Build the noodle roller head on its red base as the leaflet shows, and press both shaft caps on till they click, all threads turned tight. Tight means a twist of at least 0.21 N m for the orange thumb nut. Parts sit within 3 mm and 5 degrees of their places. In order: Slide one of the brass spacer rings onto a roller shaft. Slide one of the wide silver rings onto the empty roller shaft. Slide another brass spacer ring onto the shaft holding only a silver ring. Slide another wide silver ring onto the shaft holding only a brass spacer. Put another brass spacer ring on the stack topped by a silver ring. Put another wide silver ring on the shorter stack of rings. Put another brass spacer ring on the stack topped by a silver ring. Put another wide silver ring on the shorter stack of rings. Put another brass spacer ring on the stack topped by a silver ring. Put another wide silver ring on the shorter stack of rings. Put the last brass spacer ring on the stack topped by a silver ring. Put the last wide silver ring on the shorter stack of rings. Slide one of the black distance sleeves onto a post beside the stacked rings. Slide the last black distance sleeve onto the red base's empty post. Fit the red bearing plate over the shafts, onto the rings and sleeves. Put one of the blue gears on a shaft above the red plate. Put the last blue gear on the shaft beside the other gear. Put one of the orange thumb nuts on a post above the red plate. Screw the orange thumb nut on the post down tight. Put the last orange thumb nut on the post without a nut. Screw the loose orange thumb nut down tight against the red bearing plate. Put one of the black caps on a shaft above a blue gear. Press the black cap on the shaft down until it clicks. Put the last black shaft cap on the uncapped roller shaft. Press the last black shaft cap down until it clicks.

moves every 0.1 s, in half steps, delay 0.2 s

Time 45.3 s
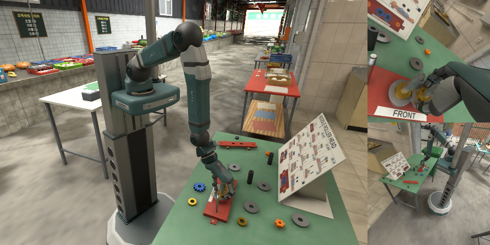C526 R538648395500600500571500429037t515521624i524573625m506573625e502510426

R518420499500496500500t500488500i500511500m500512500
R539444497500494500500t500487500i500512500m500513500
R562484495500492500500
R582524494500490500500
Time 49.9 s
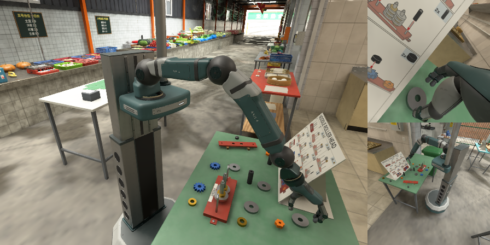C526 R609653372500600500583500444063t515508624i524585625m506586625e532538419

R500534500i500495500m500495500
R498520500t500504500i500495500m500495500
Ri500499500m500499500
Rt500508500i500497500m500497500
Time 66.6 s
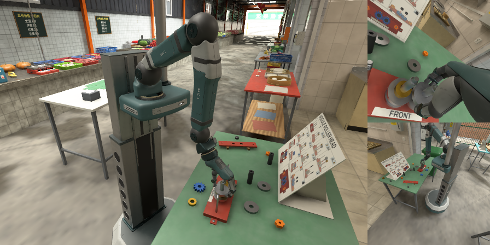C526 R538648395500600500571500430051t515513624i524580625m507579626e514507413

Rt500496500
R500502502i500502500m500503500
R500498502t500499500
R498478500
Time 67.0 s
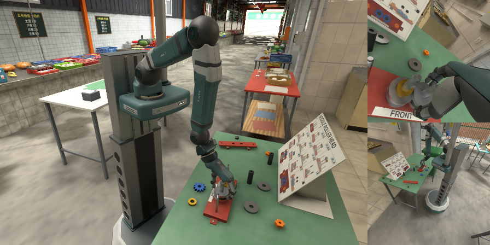C526 R538649395500600500571500430060t515509624i524584626m507584626e514508413

R498454500t500501500
R500428500
R498412502t500505500i499495500m500495500
R487420504500502500500t500505500
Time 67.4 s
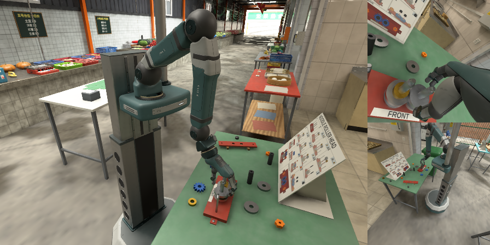C526 R538640395500600500571500429060t515509624i524584626m507584626e510499417

R471444505502506500500t500505500i500495500m500495500
R450490510502510500500t500504500i500495500m500494500
R431530510500512500500t500504500i500495500
R427562499500516500500t500504500
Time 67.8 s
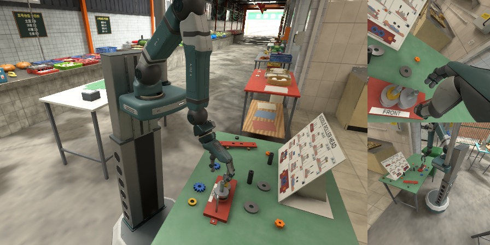C526 R532628396500600500568500427049t515514624i524578626m507578626e503488422

R429578486500520500500t500502500
R433584478500520500500t500507499i500496499m500496499
R439580479500518500500t500501500i500500499m500500499
R450560485500514502500i500501500
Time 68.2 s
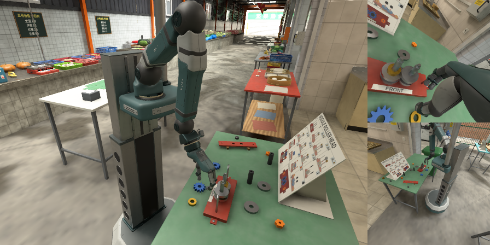C526 R519641395500600501559500419042t515518624i524575626m507575626e504498411

R463540492500510500500m500502500
R480518497
R492506499
hold
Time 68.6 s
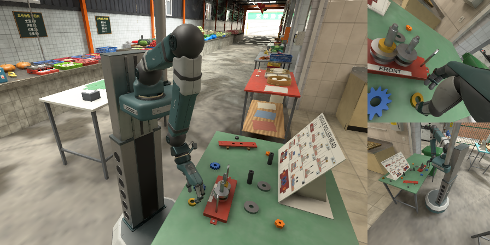C526 R510653393500600501551500414041t515519624i524575625m507575625e502514399

R498500500
R498502500500500500500
R498520500
R500536500t500506500i500495500m500496500
R500540498
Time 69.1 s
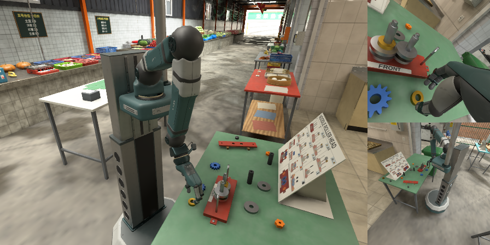C526 R509655393500600500551500414041t515519624i524575625m507575625e502516398

R500534500i500495500m500496500
R500520502t500504500i500495500m500496500
Rt500499500i500495500m500496500
Rm500496500
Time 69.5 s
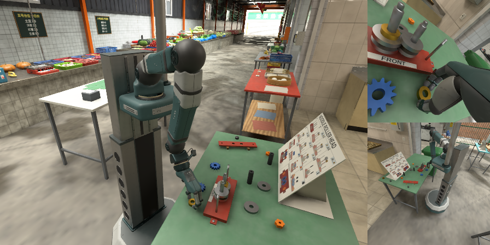C526 R509661393500600501551501414030t515524624i524569625m507570625e503523396

Rt501506498i500498499m500498499
R498502500t502519495i499493498m499494498
R500484502t503529491i498489497m499490496
R502460500500498500500t502526492i498488497
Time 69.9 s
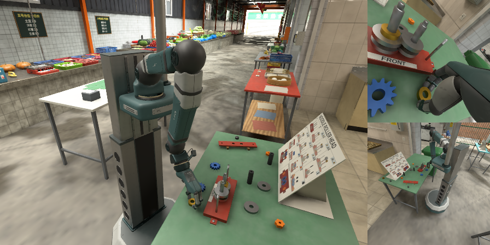C526 R510661393500600500551500414027t515526624i524568625m506568625e503523396

R514430500500496500500t502524493m500488496
R528410503500492500500t501522493m500489496
R550408505500486500500t501520494i499489497m500490497
R570416506500482500500t501518495i499490497m500491497
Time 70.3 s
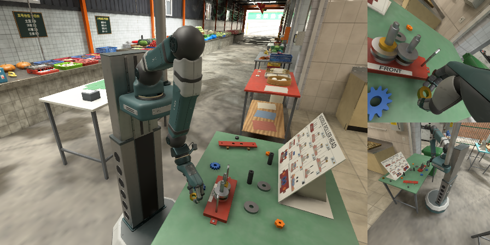C526 R512648393500600500554500416026t515527624i523568625m506569625e502508403

R582426508500478500500t501516496i499491498
R588434509500478500500t501514496i499492498m500492497
R580448508500482500500i499493498m500493497
R564466507502486500500t501513497m500494498
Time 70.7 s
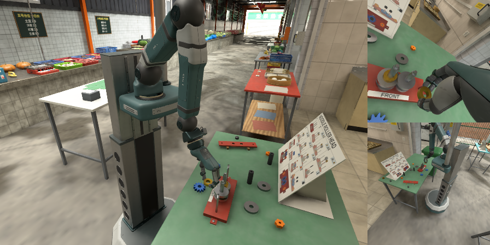C526 R528632394500600500566500425026t515527624i524567625m506569625e503491418

R542494505
R524516504500496498500t501514496
R510516504
hold
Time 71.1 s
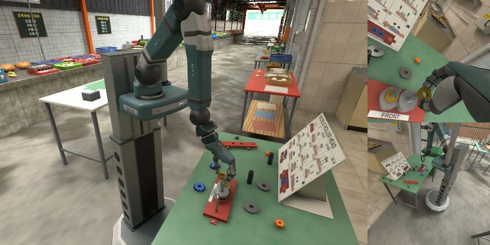C526 R538629395500600500571501429026t515526624i524567625m506569625e505490422

Rt502515496m500493498
R500500500t502516496i499492498m500492497
R500502500
R500514500
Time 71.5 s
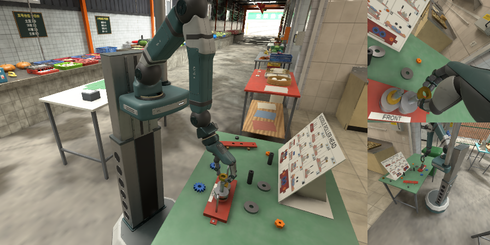C526 R538630395500600500571500429026t515527624i524567625m507569625e506490422

R500524500
R500530500
R500534500
R500544500
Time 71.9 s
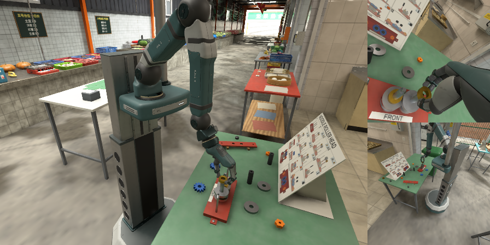C526 R538634395500600500571500429026t515527624i524567625m507569625e508494420

R500550500t501512497i499494499m500494498
R500544500t500504499i500498499m500498499
R500532500t500499500i500501500m500501500
R498516500t500497500i500503500m500503500
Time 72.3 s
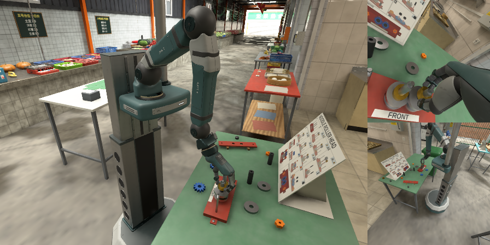C526 R538644395500600500571500429027t515526624i524567625m507569625e513503415

R500506500t500496500i500504500m500504500
Rt500497500
Ri500503500m500501500
R498498500t500498500
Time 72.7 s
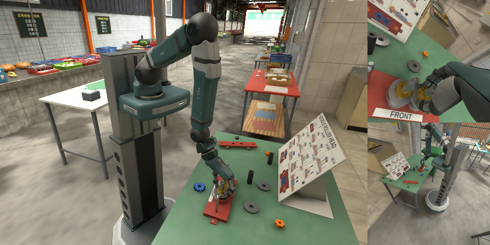C526 R538646395500600500571500429033t515523624i524570625m507572625e514505414

R498482500
R500462500t500498500
R500438500
R504426499t501493500i500506500m500506500
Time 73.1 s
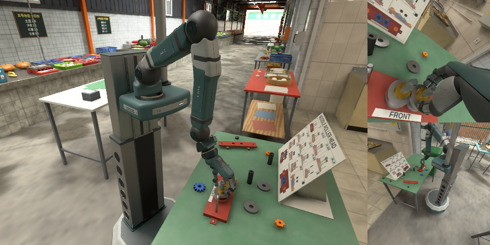C526 R538644395500600500571500429036t514521624i524572625m507573625e513504415

R523438494500496500500t501487500i500513500m500513500
R545462487500494500500
R560502484502492502500
R568534483500492500500
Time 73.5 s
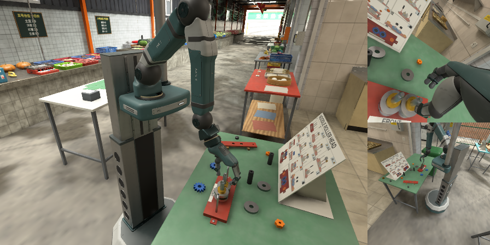C526 R543630394500600500572500431057t515511624i524583625m507583625e507491422

R570560484500492500500
R570570484500492500500
R566572483500494500500
R560568484498494498500
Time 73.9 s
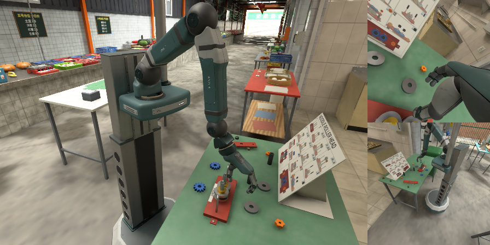C526 R555639390499600501576501435062t515508624i524585625m507585625e514499421

R544554489498496498500
R528536493
R513516496
hold
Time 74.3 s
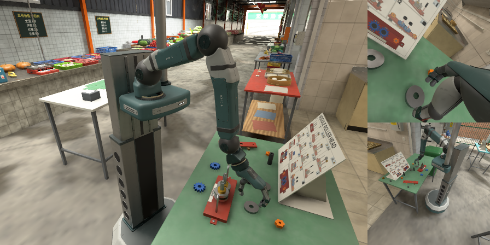C526 R567652387500600500578501438062t515508624i524585625m507585625e523515417

hold
R500500502
R500504500
R500520500
R500536500t500507500i500494500m500495500
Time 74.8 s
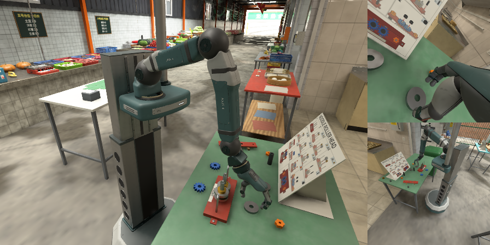C526 R567653387500600500578500438062t515508624i524585625m507585625e523516417

R500542500
R500534500i500494500
R500520500t500504500i500496500m500495500
Rt500502500i499499500m500499500
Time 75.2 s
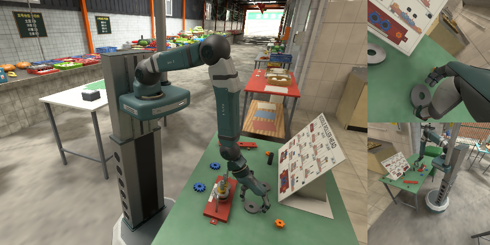C526 R568660387500600500578500438053t515513624i524580625m507581625e525523415

Rt500509500i499497500m499498500
Rt500511499i499496500m499497500
R498500500t501512499
R498486500t501512499i500494500m500495500
R500466500t501513499i500493500m500494499
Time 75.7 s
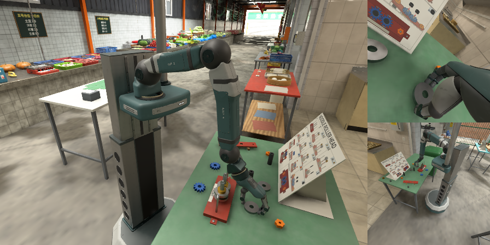C526 R568661387500600500578500438050t515514624i524579625m506580625e525523415

R498438502t501513498i499492499m500493498
R493418505t501515498i499491499m500492498
R481410515t501516498
R467412525t501518498i499491499m500492499
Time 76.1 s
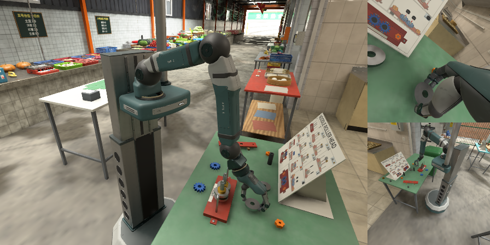C526 R567652387500600500578500438049t515515624i524579626m506579625e522513418

R449424538t501517498
R437438546t500515498i499492499m500493499
R432450551t500513498
R432458551t500512498i499493499m500494498
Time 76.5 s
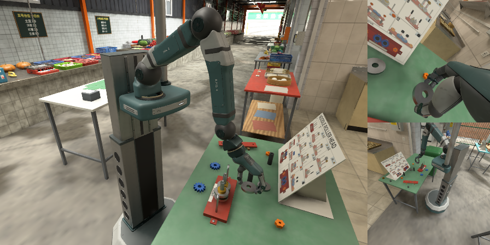C526 R559635393501600500578499438049t515515625i524579626m506579625e514496424

R440472544t501511498i499494499
R453488535m500495499
R472506522t501513498
R486520510t501515498i500493499m500494499
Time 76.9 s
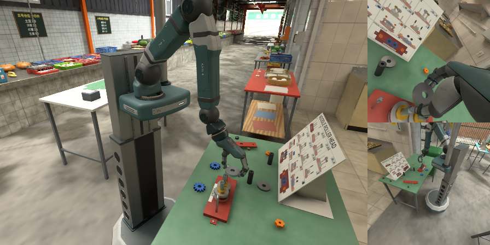C526 R546627403501600499578499438049t515514624i524578625m506579625e508488428

R495516503
hold
Ri499493499
R498500500
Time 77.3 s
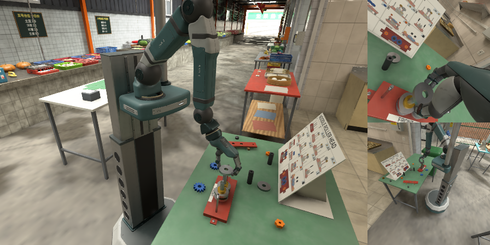C526 R543630405500600500578500438049t515515624i524578625m506579625e510490427

R500502500
R500512500
R498524502
R498530502
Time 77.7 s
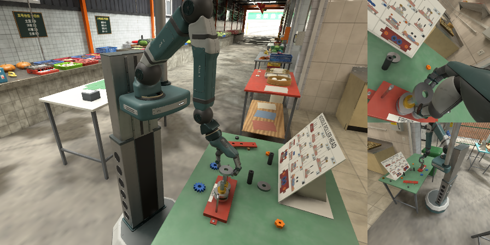C526 R543631405500600500578500438049t515515624i524578625m506579625e511491427

R500532500
R500542500
R500550500t500510499i499495500m500495499
R500546500t500503500i500498500m500498500
